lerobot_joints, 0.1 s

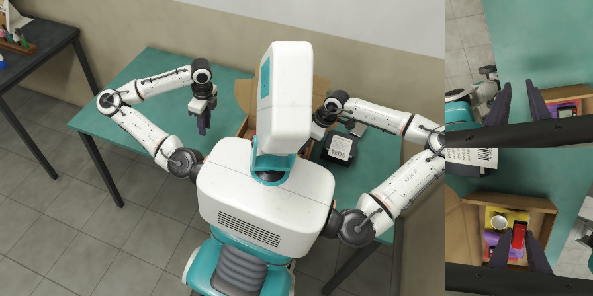R joints 122 31 -108 112 -61 66 -17, 385 -40 129, 0 25 -97, -100 0 0, 27. L joints 130 76 -97 132 119 -107 -30, 282 301 178, 0 0 -100, 100 1 0, 30. Torso joints 257. Base. Camera -400 -76 1018, 58 26 -77, 41 -91 1
{"right_j1.pos": 121.7, "right_j2.pos": 31.4, "right_j3.pos": -107.7, "right_j4.pos": 112.0, "right_j5.pos": -60.7, "right_j6.pos": 66.5, "right_j7.pos": -16.7, "right_grip.pos": 21, "left_j1.pos": 129.9, "left_j2.pos": 76.1, "left_j3.pos": -96.8, "left_j4.pos": 131.9, "left_j5.pos": 119.2, "left_j6.pos": -106.8, "left_j7.pos": -29.9, "left_grip.pos": 23, "t1.pos": 257.3, "forward.pos": 0.0, "left.pos": 0.0, "turn_left.pos": 0.0}

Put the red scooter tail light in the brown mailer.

{"right_j1.pos": 120.2, "right_j2.pos": 29.1, "right_j3.pos": -107.8, "right_j4.pos": 111.7, "right_j5.pos": -62.0, "right_j6.pos": 64.6, "right_j7.pos": -15.7, "right_grip.pos": 18, "left_j1.pos": 129.9, "left_j2.pos": 76.2, "left_j3.pos": -96.8, "left_j4.pos": 132.0, "left_j5.pos": 119.2, "left_j6.pos": -106.8, "left_j7.pos": -29.9, "left_grip.pos": 23, "t1.pos": 257.2, "forward.pos": 0.0, "left.pos": 0.0, "turn_left.pos": 0.0}
